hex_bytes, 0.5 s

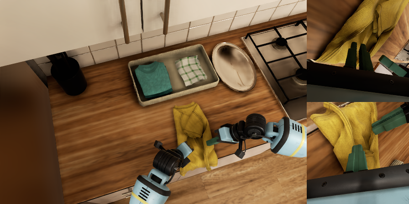R 240 966 262, -61 79 -7, -79 -61 -9, 0. L 149 993 236, 49 78 39, 61 -62 49, 7. Base. Camera 1944, 0 91 42, 100 -1 0

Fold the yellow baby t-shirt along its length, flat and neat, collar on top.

7DA832905800800800FFF7A67CD6909816C09E5DA9800800800
